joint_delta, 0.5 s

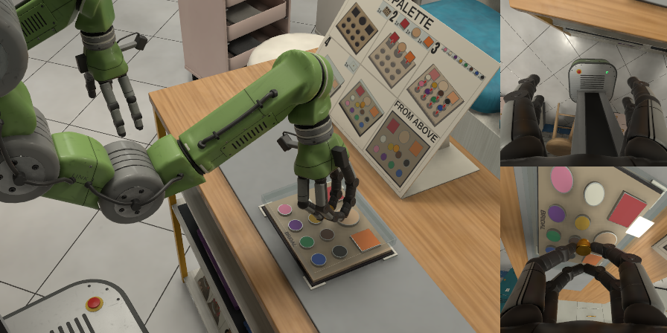R joints 9 0 37 79 109 136 99, 516 -348 71, 8 -34 -94, 97 23 0, 17, tips 18 -16 146, 18 17 146, -18 6 143, -18 -6 143. L joints -26 -56 80 94 109 161 -136, 305 89 110, 0 0 -100, 0 -100 0, 126, tips 18 74 147, 18 -74 147, -18 -74 147, -18 74 147. Torso joints 661. Base. Camera 44 -822 803, 39 61 -69, 84 -55 -2

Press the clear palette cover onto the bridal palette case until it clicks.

R500500491503512488511485t500513494i500482493m500493497r500507497 L500501499500500500500500 B500500500
